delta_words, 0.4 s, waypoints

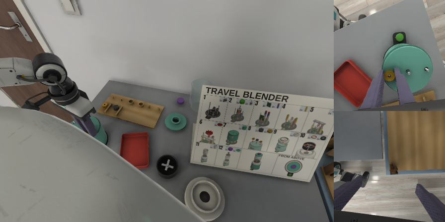R 484 393 -110, 0 100 0, 90 0 -44, 128. L -276 479 323, 0 100 0, -87 0 50, 25. Base. Head 36 49. Camera 1357, 0 75 66, 100 0 0

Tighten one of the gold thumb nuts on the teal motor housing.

R near 1 tipaway 0 L away 1 tipaway 0 open 15 B500500500
